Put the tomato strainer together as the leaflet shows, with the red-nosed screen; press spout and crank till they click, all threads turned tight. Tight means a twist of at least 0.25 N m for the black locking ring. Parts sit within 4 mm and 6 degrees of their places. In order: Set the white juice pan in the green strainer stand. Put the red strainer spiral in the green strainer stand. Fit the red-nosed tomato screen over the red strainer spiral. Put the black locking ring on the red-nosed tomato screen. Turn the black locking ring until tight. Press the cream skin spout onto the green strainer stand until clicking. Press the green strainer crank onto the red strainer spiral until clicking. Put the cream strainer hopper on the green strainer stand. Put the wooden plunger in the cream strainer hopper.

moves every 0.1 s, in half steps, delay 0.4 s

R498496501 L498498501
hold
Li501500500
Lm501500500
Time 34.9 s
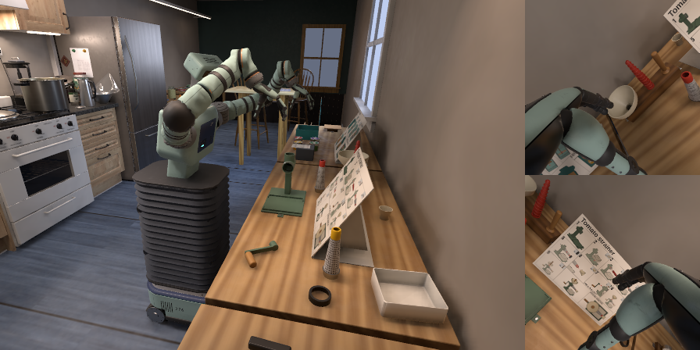C521 R508543508500600500597500477081t513490603i518589604m503590605e439536466 L551553623500600500403500523081t513510603i520411604m505410605e507550687

Li502500500m502500500
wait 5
R494490501e496492500 L494488501e488476507
R492474502499500498500e484466504 L492470502499500498500e470436517
R492458502e479448507 L492456502e465418515
R492454502e486446508 L492454502e470424508
R498466501e491456505 L498466501e480440502
R506484499e497472504 L504484500e487462498
R508498498501500502500 L506500499501500502500e498488497
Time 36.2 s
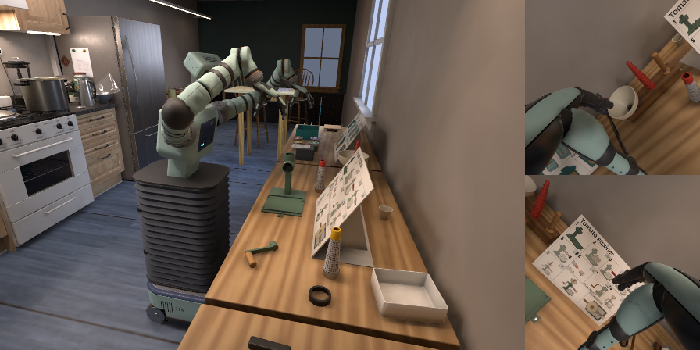C521 R508542508500600500597500477081t513490603i518589604m503590605e437533467 L551551623500600500403500523081t513510603i520411604m505410605e504543689

R504502500 Le503500496
hold
L496494500
hold
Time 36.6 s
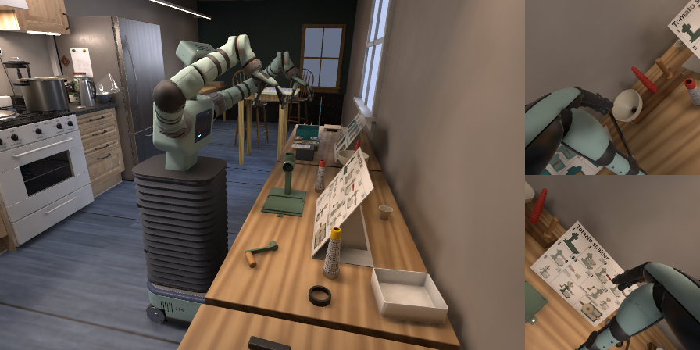C521 R507533508501600500597499477081t513490603i518589604m503590605e434522468 L550543624501600500403501523081t513510603i520411604m505410605e498529691

B500499500
B501494499
B503488498
B504482496
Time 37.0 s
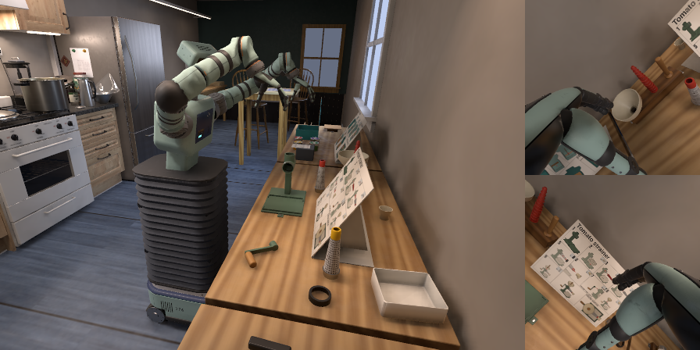C521 R508534507499600500597501477081t513490603i518589604m503590605e435523468 L552544623499600500403499523081t513510603i520411604m505410605e498529690

B505475495
B506469494
B507464493
B509458493
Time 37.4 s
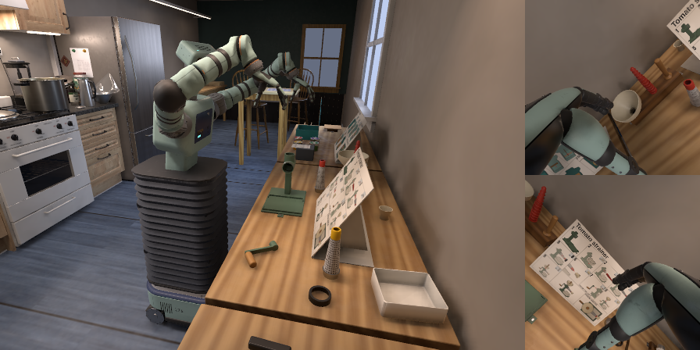C521 R507534506500600500597500477081t513490603i518589604m503590605e434523465 L551544622500600500403500523081t513510603i520411604m505410605e498529687

B510453492
B510449490
B511445489
B512441489
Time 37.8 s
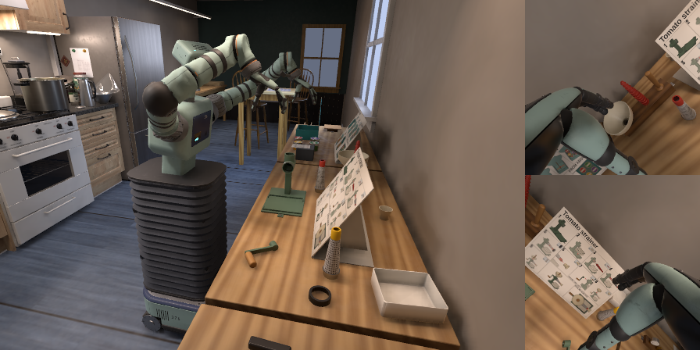C521 R505534489500600500597500475081t513490603i518589604m503590605e431523451 L551543604500600500403500525081t513510603i520411604m505410605e500529672

B512437489
B513435488
B513433487
B513432487
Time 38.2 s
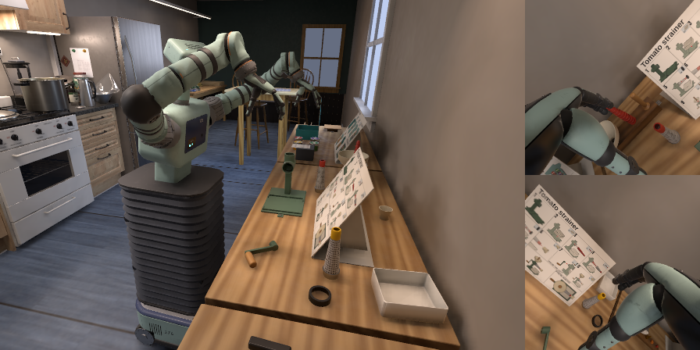C521 R502534467499600500596500473081t513490603i518589604m503590605e426523428 L551544581500600500404500527081t513510603i520411604m505410605e501529646

B514431487
B514431487
B514431487
B514431487
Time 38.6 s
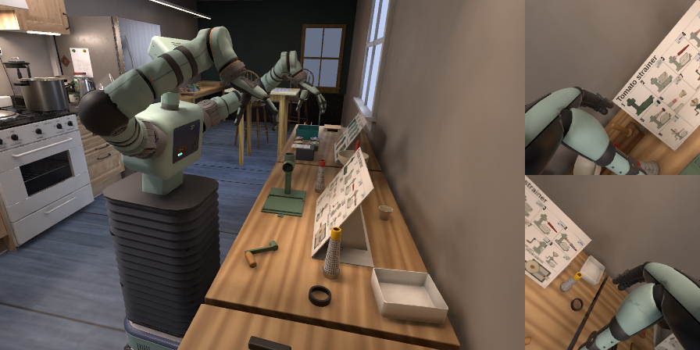C521 R496534435500600500595500469081t513490603i518589604m503590605e419523398 L549543547500600500405500531081t513510603i520411604m505410605e502529613

B513433488
B513435488
B512438488
L498498505 B511440489
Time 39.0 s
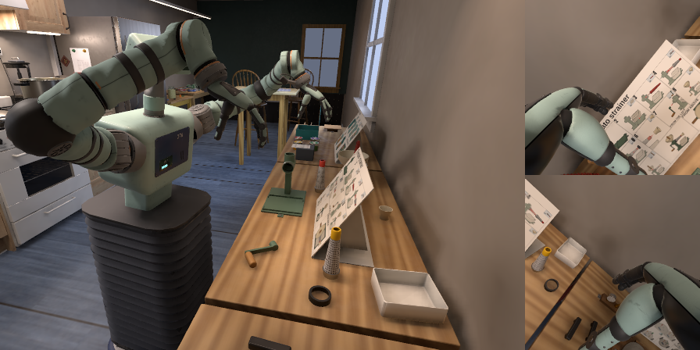C521 R488534400500600500594500465081t513490603i518589604m503590605e409523366 L546543509500600500406500534081t513510603i520411604m505410605e501529578

B511444490
B511449490
B509454491
B508458492
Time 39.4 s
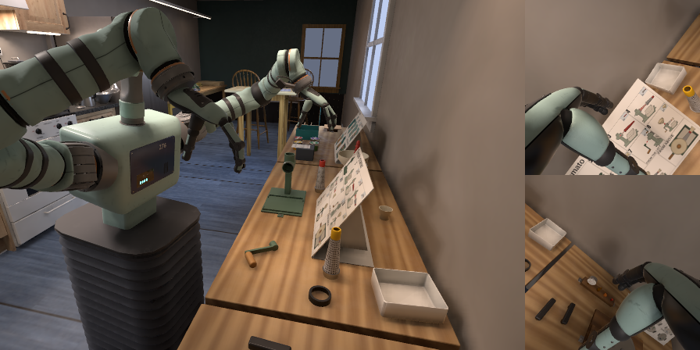C521 R478534362500600500592500461081t513490603i518589604m503590605e399523336 L540543469500600501408500539081t513510603i520411604m505410605e499529545

B508463493
B507469495
B505475496
B504481496
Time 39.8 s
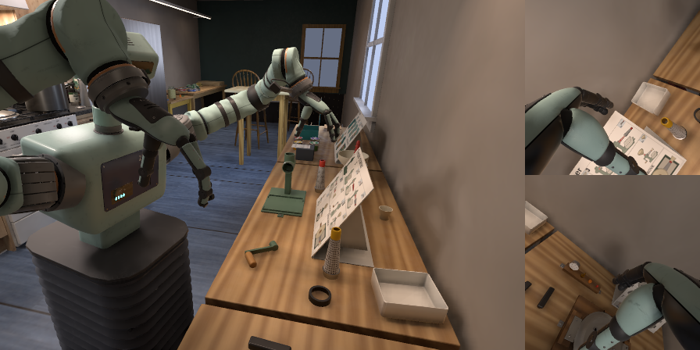C521 R470534336500600501591500459081t513490603i518589604m503590605e391523313 L536543441500600501409500541081t513510603i520411604m505410605e496529518

B503488497
B501494499
hold
hold
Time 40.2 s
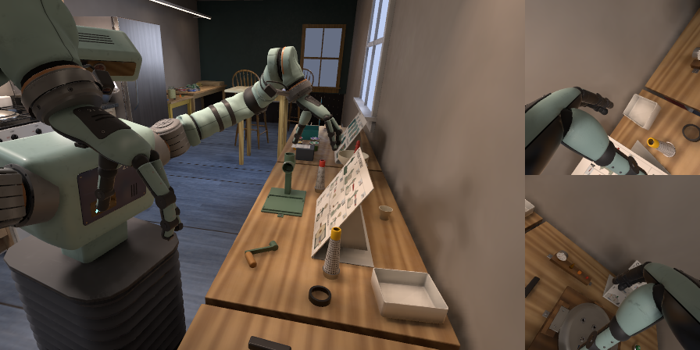C521 R465534320500600501590500457081t513490603i518589604m503590605e385523299 L532543424500600501410500543081t513510603i520411604m505410605e495529502

hold
hold
hold
hold
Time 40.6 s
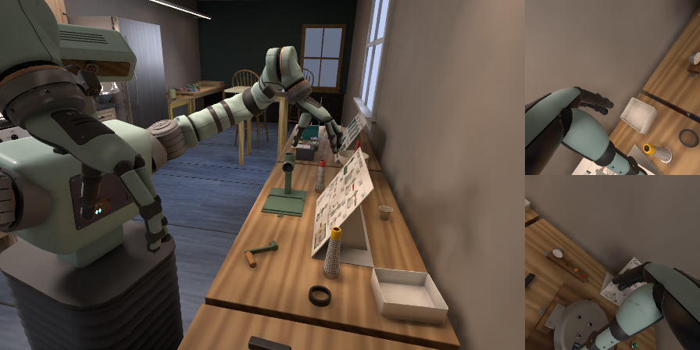C521 R463534317500600500590500457081t513490603i518589604m503590605e384522295 L531543420500600501410500543081t513510603i520411604m505410605e494529498

hold
hold
L509506500t500497501i500506501m500503500
L521520497t500492501i500512501m500509500
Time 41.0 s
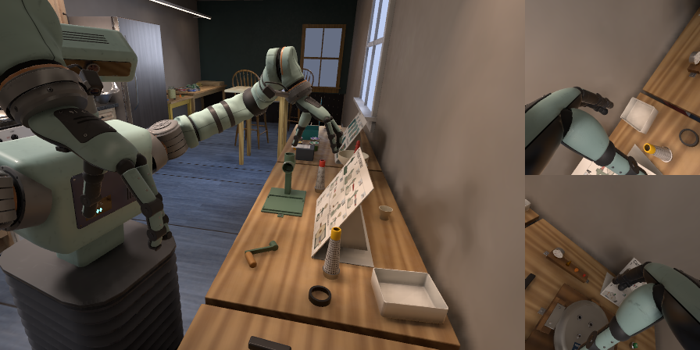C521 R464534318500600500590500457081t513490603i518589604m503590605e384523295 L532543421500600500410500543081t513510603i520411604m505410605e494529498

L537548493496500497500t500489501i500514501m500512500
L549574489493502495500t500488500i500512500m500512500
L553586488492504493500t500489500i500511500m500512500
L555590487490502490500t500489500i500510500m500512500
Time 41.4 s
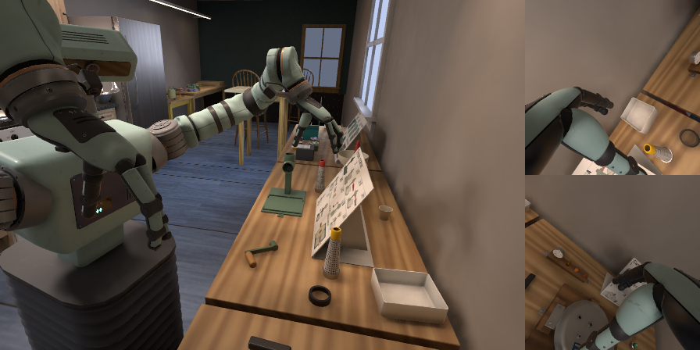C521 R463534318500600500590500457081t513490603i518589604m503590605e384523295 L533544421500600500410500543081t513510603i520413605m505411605e494529498

L555590483489500488500t500493500i500504500m500511500
L554588481489500488500t500495500i500504500m500505500
L554588478489496485500t500496500m500503500
L556588477493492483500t500496500
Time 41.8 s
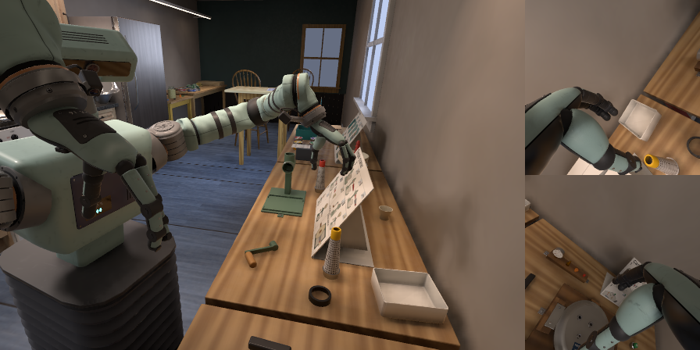C521 R464534317500600500590500457081t513490603i518589604m503590605e384523295 L543559418502600497411503545057t513496604i520429606m505425605e497539498

L555586476495486482500t500496500i500503500m500503500
L554586474495482480500t501484497i499508498m500508498
L553586472497476479500t500497500i500501500m500502500
L552588471498472480500t500502500i500497500m500498500
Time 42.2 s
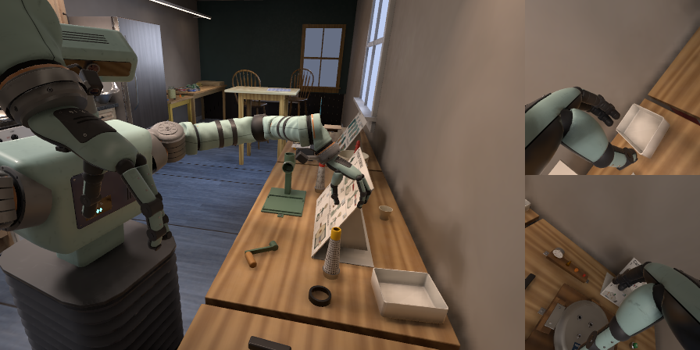C521 R464534318500600500590500457081t513490603i518589604m503590605e384523295 L556580414511599489411515543042t513489605i520435606m505435605e500552496

L549590472499472482500t499507501
L540586477499474482500
L523568484500482488500e494540444
L508546493e496520468
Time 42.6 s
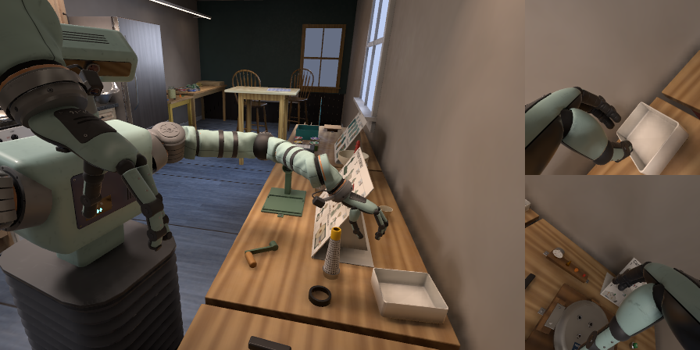C521 R464534318500600500590500457081t513490603i518589604m503590605e384523295 L569600408525596489409527530025t513478603i519441605m505440604e502565486

L502518499
L498502501
L498498501499500498500
hold
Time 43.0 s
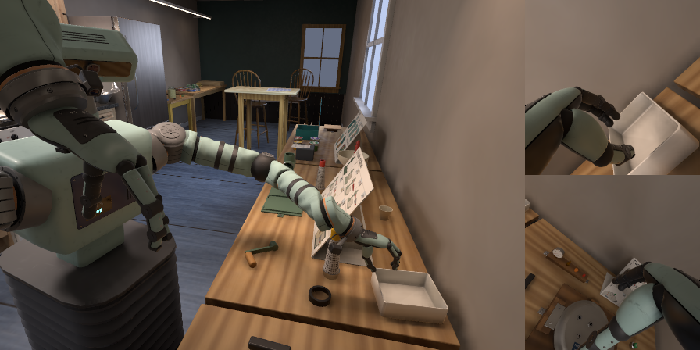C521 R464534317500600500590500457081t513490603i518589604m503590605e384523295 L579618403536593495408536514037t513485604i520436605m505436605e502577472

hold
hold
hold
L497494502
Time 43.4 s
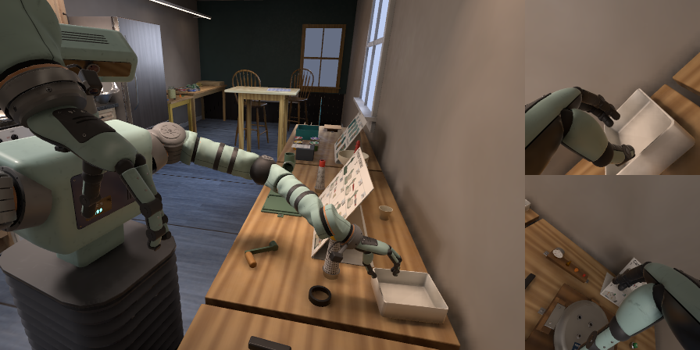C521 R463534318500600500590500457081t513490603i518589604m503590605e383523295 L579621402537593495408537513037t513485604i520436605m505436605e502578471

L496492505
hold
hold
L496506505
L493518508
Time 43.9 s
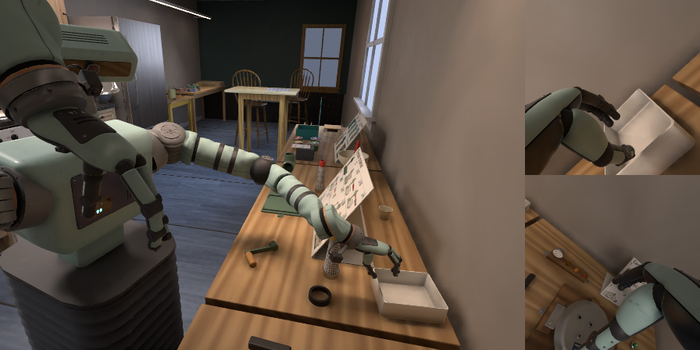C521 R464534317500600500590500457081t513490603i518589604m503590605e383523295 L579621402537593495408537513037t513485604i520436605m505436605e502578471

L494532510
L495544507
L497544504
L497538502
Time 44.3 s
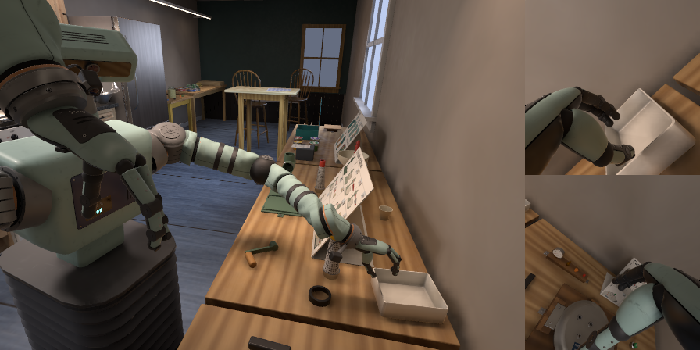C521 R464534317500600500590500457081t513490603i518589604m503590605e383523295 L579622403537593495408537513037t513485604i520436605m505436605e502578472

L497528502
L498518501
hold
hold
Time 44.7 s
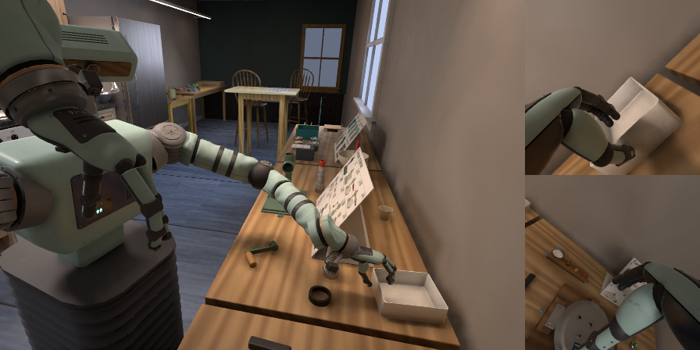C521 R464534318500600500590500457081t513490603i518589604m503590605e384523295 L578631404537593495408537513037t513485604i520436605m505436605e500583471

hold
Lt500494500i500505500m500505500
hold
Li500505500
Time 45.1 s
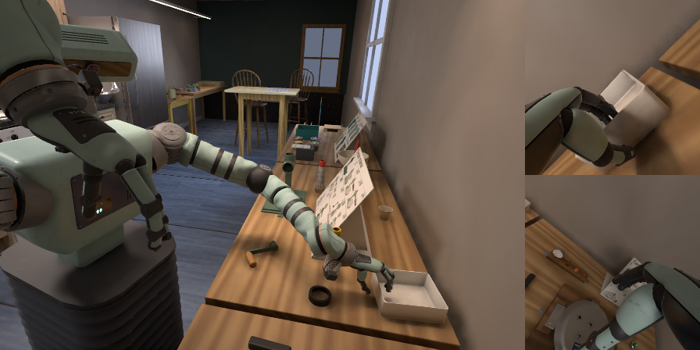C521 R464534317500600500590500457081t513490603i518589604m503590605e384523295 L578636404537593495408537513037t513485604i520436605m505436605e499585470

Lt500495500i500505500m500505500
Lt500496500i500505500m500505500
Lt500496500i500505500
Lt500496500i500505500m500505500
Lt500496500i500505500m500505500
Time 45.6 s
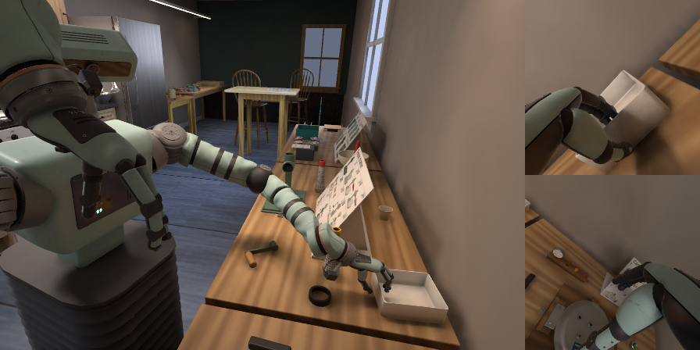C521 R464534317500600500590500457081t513490603i518589604m503590605e384523295 L578636404537593495408537513027t513480604i520440605m505441605e499585470

Lt500496500i500505500m500505500
Lt500496500i500505500m500505500
Lt500495500i500505500m500505500
Lt500495500i500505500m500505500
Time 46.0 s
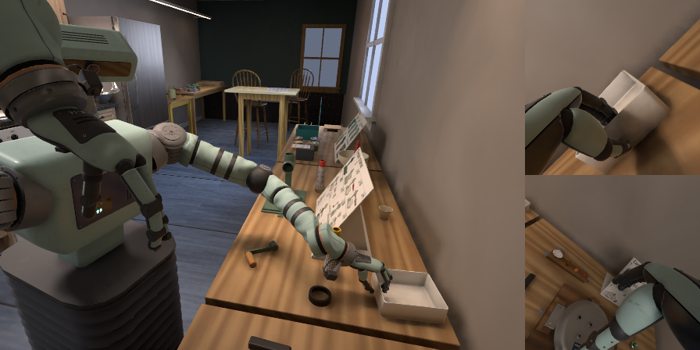C521 R464534317500600500590500457081t513490603i518589604m503590605e384523295 L578636404537593495408537513017t513476605i520446605m505446605e499585470

Lt500495500i500506500m500505500
Lt500499500i500503500m500501500
L498494501t501484493i498508496m499507496
L497488502500498500500t504469482i496516491m499513491
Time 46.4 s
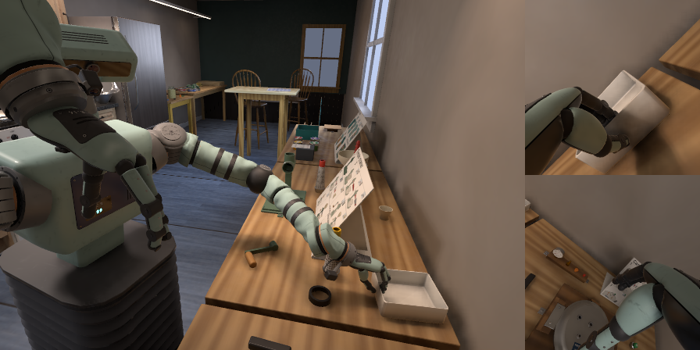C521 R464534317500600500590500457081t513490603i518589604m503590605e384523295 L578636404537593495408537513006t513471605i520452606m505452605e499585470

L497474502t507460472i495519488m498518487
L497456502t507463475i496519489e507478505
L498450501i496521488m499519487e509474504
L498454501t506465476
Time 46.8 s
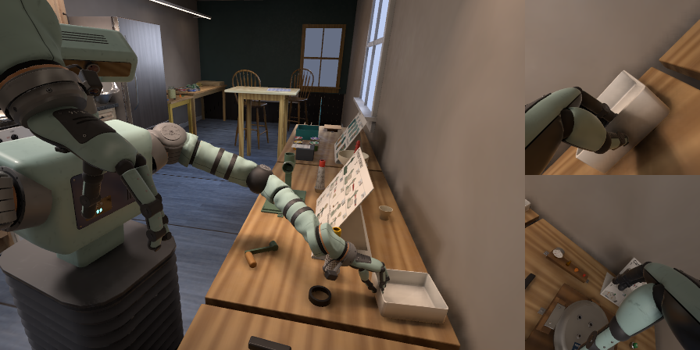C521 R464534317500600500590500457081t513490603i518589604m503590605e384523295 L578636404537593495408537513000t513469605i520456606m505455605e499585470

L497468504
L498484501
hold
L498494501
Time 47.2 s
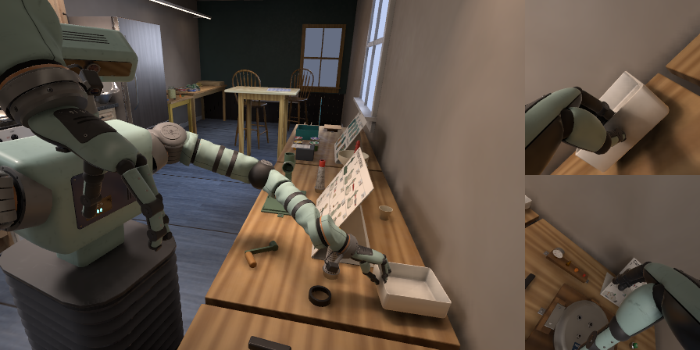C521 R464534318500600500590500457081t513490603i518589604m503590605e383522295 L578628404537593495408537512000t513465603i519456605m505455605e501582472

hold
L497484502
L497466502
L497436504501500497500
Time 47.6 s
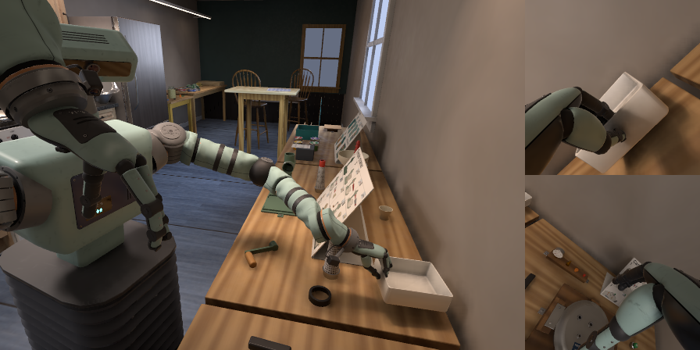C521 R464534318500600500590500457081t513490603i518589604m503590605e383523295 L578625404537593495408537512000t513465603i519455605m505456605e501580472

L497402506
L495382512e511446519
L494376517498500497500e510440522
L493376525e505444525
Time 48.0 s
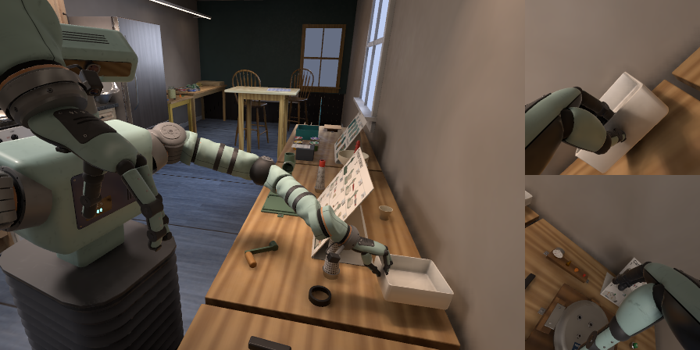C521 R464534318500600500590500457081t513490603i518589604m503590605e383523295 L578622404537593495408537512000t513465603i519455605m505456605e501579473

L492378534500502496500e502446529
L488382544
L484388553500500496500
L485408550500500496500
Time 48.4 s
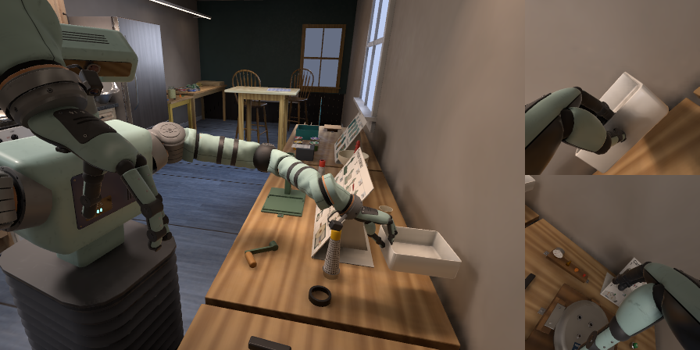C521 R464534318500600500590500457081t513490603i518589604m503590605e383523295 L578598407538592495409539512000t513465603i519455605m505456605e503568478

L486436540
L490464526499500498500
L495484512
Lt505466477m498520486
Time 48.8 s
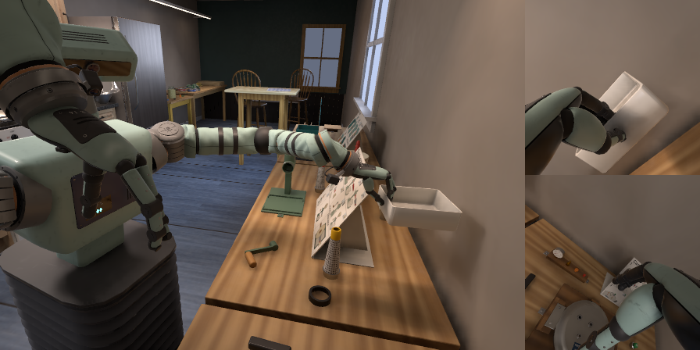C521 R464534318500600500590500457081t513490603i518589604m503590605e383522295 L576573416541591494410541513000t513465603i519455605m505456605e503557487

hold
hold
L494492510
L488486539497500499500
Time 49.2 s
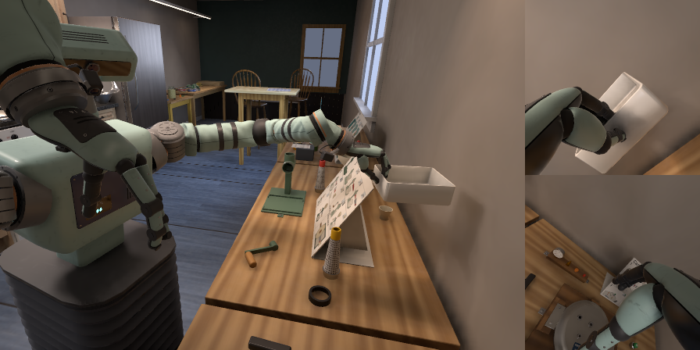C521 R464534318500600500590500457081t513490603i518589604m503590605e383522295 L574565421542591494410542513000t513465603i519455605m505456605e501553492

L475474583496500500500e471504571
L461456614496502497500e457504591
L452448610500502496500e451498588
L458456576503502494500e460488559
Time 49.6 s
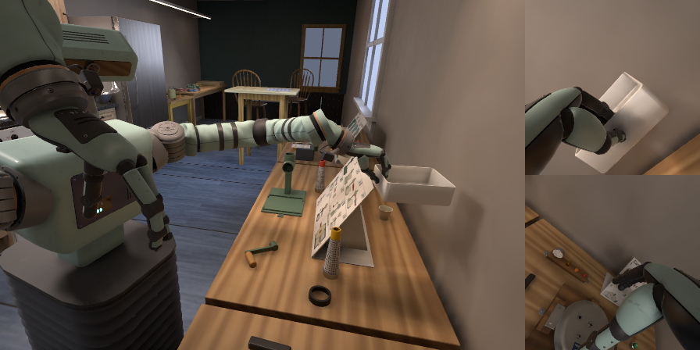C521 R464534317500600500590500457081t513490603i518589604m503590605e383522295 L574564422542591494410542513000t513465603i519456605m505456605e501553493

L476476534e479492528
hold
hold
hold
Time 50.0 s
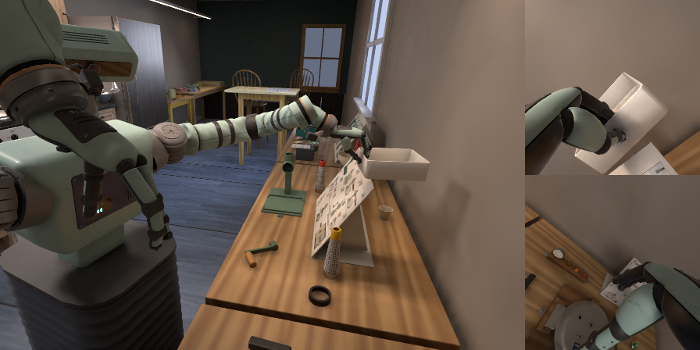C521 R464534318500600500590500457081t513490603i518589604m503590605e383523295 L566557443543590491411544513000t513465603i519455605m505456605e492552512

hold
L491494512503500501500
L483496539507498505500e488506516
L470496572515496510500e476508530
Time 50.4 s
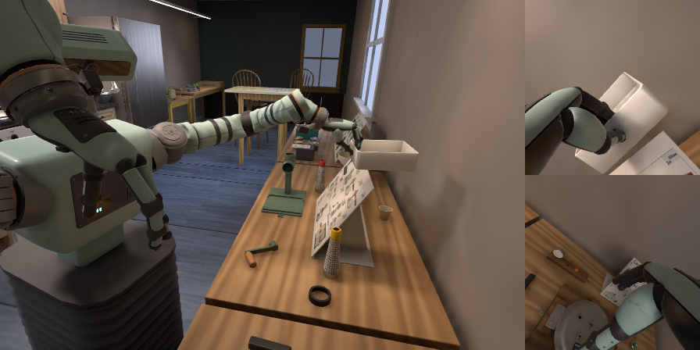C521 R464534318500600500590500457081t513490603i518589604m503590605e384523295 L564555447544589492412545514000t513465603i519456605m505456605e489551515

L458494588520498514500e466502538
L455490578521500513500e466490538
L466492549517500509500e480494521
L486492520507500505500
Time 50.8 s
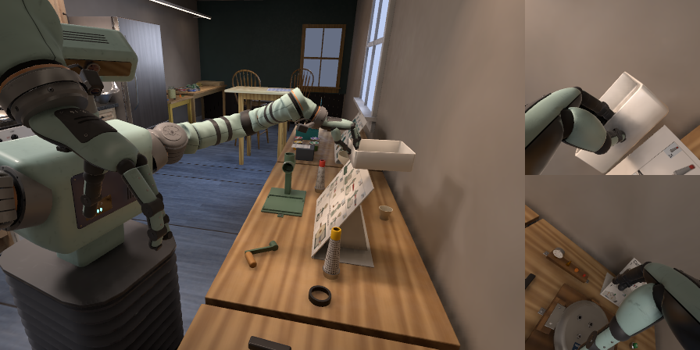C521 R464534318500600500590500457081t513490603i518589604m503590605e384523295 L562555451542591495411542515000t513465603i519456605m505456605e487551518

hold
L497496499
hold
L493496504
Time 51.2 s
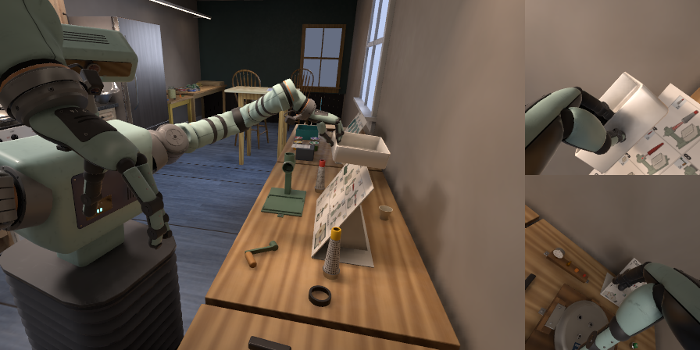C521 R464534318500600500590500457081t513490603i518589604m503590605e384523295 L555554466534594507407532519000t513465603i519456605m505456605e480550525

L488504516
L480514530
L471526542500502500500e456510536
L465534552500504500500e461554536
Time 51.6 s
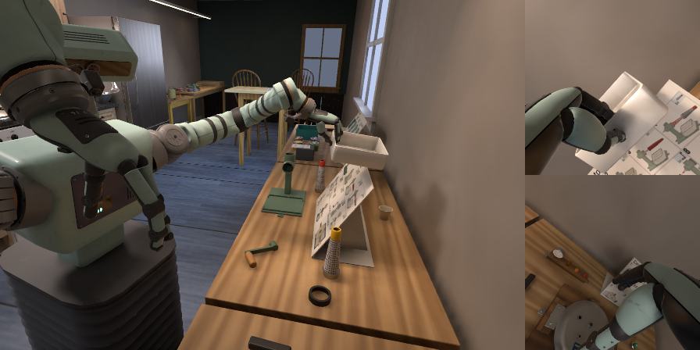C521 R464534318500600500590501457081t513490603i518589604m503590605e384523295 L554554467532594509407530520000t513465603i519456605m505456605e480549525

L462544563497504499500e461598533
L454556574495502498500
L449564581492502498500t505466478m498520485
L448566582491502496500e415620516
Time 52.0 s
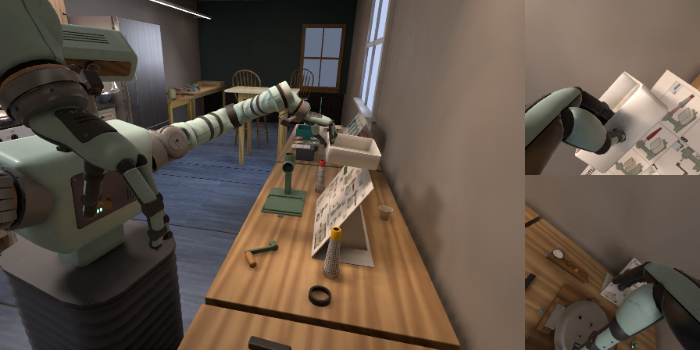C521 R464534318500600500590500457081t513490603i518589604m503590605e384523295 L550558473533594508407530520000t513465603i519456605m505456605e473549531

L447568581493502495500
L445570577493504495500
L447572573491504496500
L449574572491502496500
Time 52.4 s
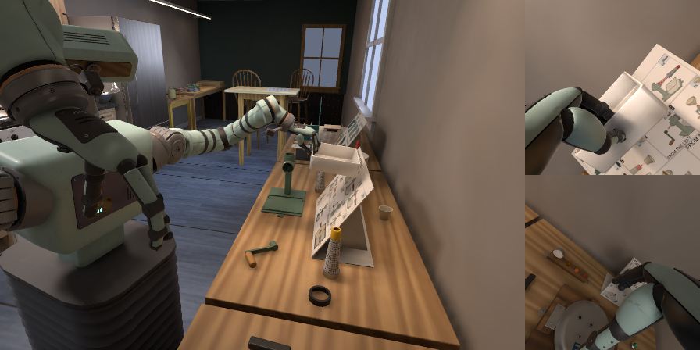C521 R464534318500600500590500457081t513490603i518589604m503590605e384523295 L541571489534594503408533522000t513465603i519456605m505456605e460575538

L449576572494502497500e412570462
L450576570496502497500e421558457
L451578567496502497500e428546458
L450580565e436538460
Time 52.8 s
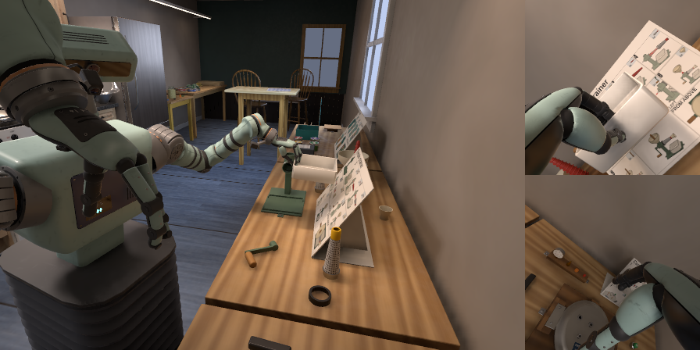C521 R464534318500600500590500457081t513490603i518589604m503590605e384523295 L530587506538593495410538522000t513465603i519456605m505456605e438598537

L451580564499500498500e446532462
L454578561e458526462
L461570549e471520468
L475552533e485514478
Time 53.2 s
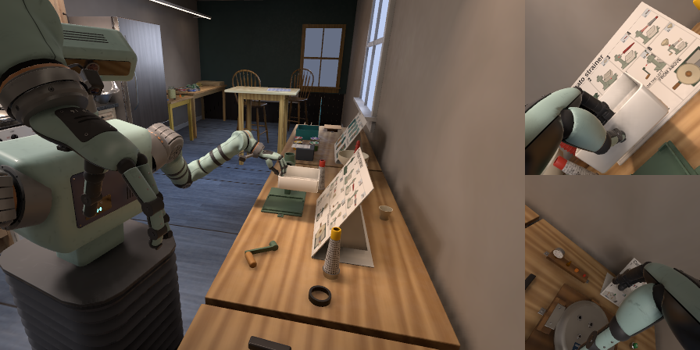C521 R464534318500600500590500457081t513490603i518589604m503590605e384522295 L519604522540591491411541522000t513465603i519456605m505456605e420611528

L485530518
L492510507
hold
hold
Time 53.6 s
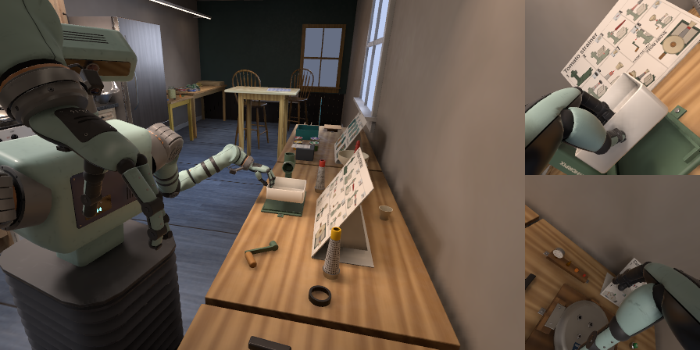C521 R464534318500600500590500457081t513490603i518589604m503590605e384523295 L510621534540591490412541522000t513465603i519456605m505456604e410617520

hold
hold
hold
L499496498
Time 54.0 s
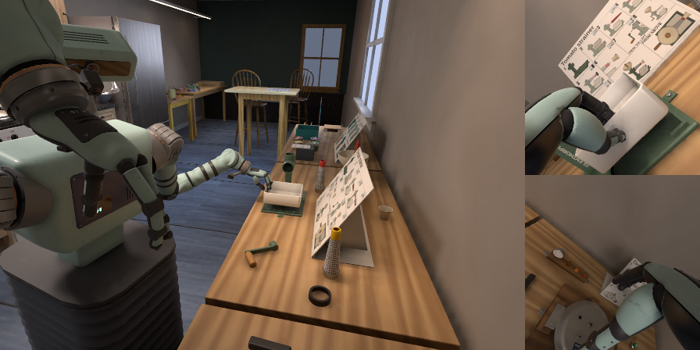C521 R464534318500600500590500457081t513490603i518589604m503590605e384523295 L508627538540591491411541522000t513465603i519456605m505456604e409618518

Lt505467479m498521485
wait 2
L497496499498500501500
L496496500498500505500
L497496502498500508500
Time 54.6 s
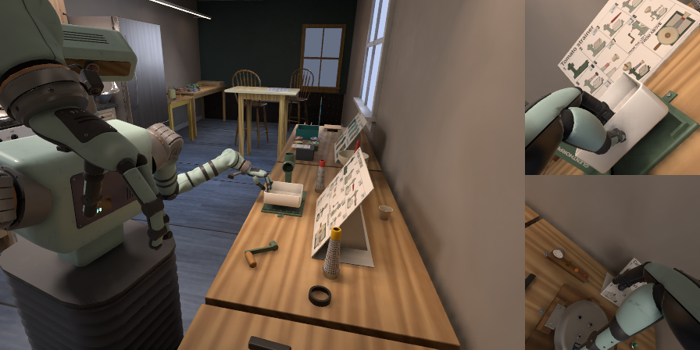C521 R464534318500600500590500457081t513490603i518589604m503590605e384523295 L508627538540591491411541522000t513465603i519456605m505456604e409618518

L498496501498498508500
L498500501498498505500
L498508501497500504500
L498510501
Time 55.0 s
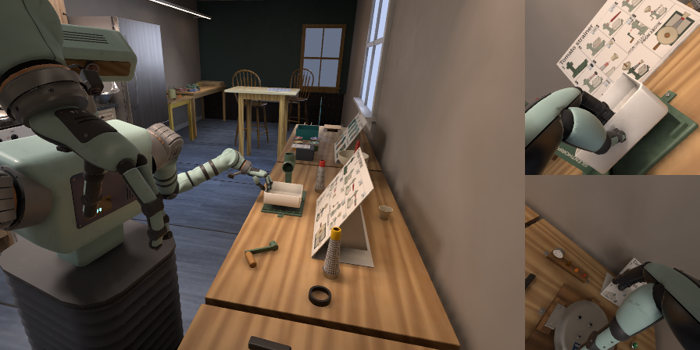C521 R464534318500600500590500457081t513490603i518589604m503590605e384523295 L508627538538592490410539522000t513465603i519456605m505456604e409617519

L498510501
L502506503501500497500
L507502505
L507500505501500497500
